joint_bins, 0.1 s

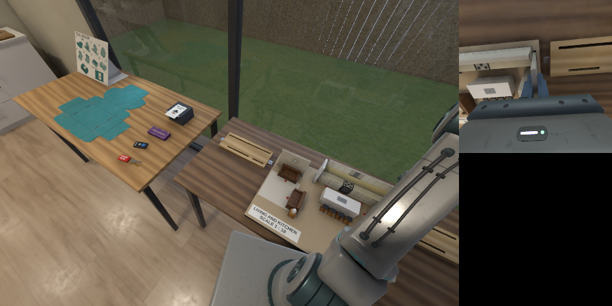R joints 27 40 -18 98 17 44 -38, 465 -346 141, 0 0 -100, -27 -96 0, 8. Torso joints 551. Base. Camera -4 172 777, 60 19 -78, 30 -95 0

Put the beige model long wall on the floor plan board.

129 131 129 128 129 125 128 0 128 128 128 128
